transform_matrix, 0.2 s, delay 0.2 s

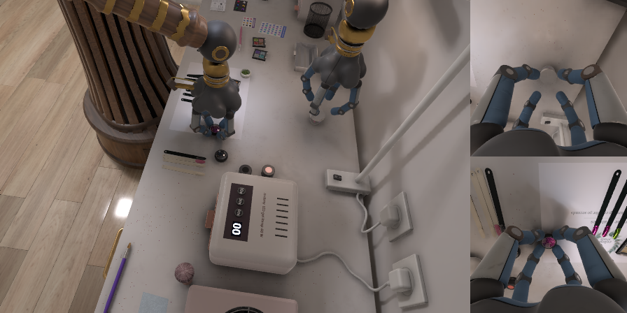R 703 -46 771, 0 0 -100, 0 100 0, 30, tips 0 -25 179, 25 0 179, -1 25 178, -25 -1 179. L 841 231 829, 0 0 -100, -24 97 0, 56, tips 0 38 179, 38 0 178, 0 -38 179, -38 0 179. Camera 1131 -360 1442, -40 38 -84, 61 79 7
right matrix: -1.000 -0.001 -0.001 0.703 -0.001 1.000 -0.004 -0.046 0.001 -0.004 -1.000 0.771; gripper: 0.030; thumb: 0.000 -0.025 0.179; index: 0.025 0.000 0.179; middle: -0.001 0.025 0.178; ring: -0.025 -0.001 0.179
left matrix: -0.970 -0.242 0.001 0.841 -0.242 0.970 -0.002 0.231 -0.001 -0.003 -1.000 0.829; gripper: 0.056; thumb: 0.000 0.038 0.179; index: 0.038 0.000 0.178; middle: 0.000 -0.038 0.179; ring: -0.038 0.000 0.179

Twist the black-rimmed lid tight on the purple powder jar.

right matrix: -1.000 -0.001 -0.001 0.702 -0.001 1.000 -0.003 -0.045 0.001 -0.003 -1.000 0.770; gripper: 0.031; thumb: 0.000 -0.026 0.179; index: 0.026 0.000 0.179; middle: -0.001 0.026 0.178; ring: -0.026 -0.001 0.179
left gripper: 0.068; thumb: 0.000 0.044 0.179; index: 0.044 0.000 0.178; middle: 0.000 -0.044 0.179; ring: -0.044 0.000 0.179
